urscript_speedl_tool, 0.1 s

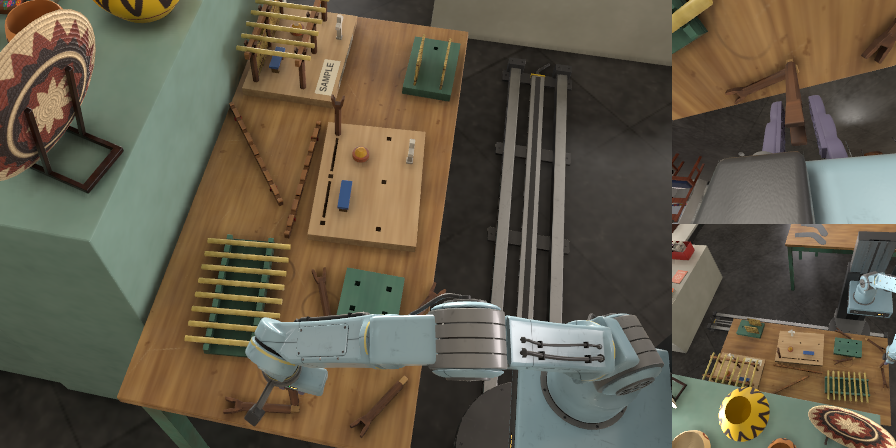R -97 1170 376, 0 100 0, 96 0 -27, 25. Base. Camera 1294, 0 85 53, 100 0 0

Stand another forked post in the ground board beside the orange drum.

speedl(in_tool([0.002, 0.006, 0.033, 0.00, 0.00, 0.00]), a=5)
rq_move(165)
set_base([0.000, 0.000, 0.00])
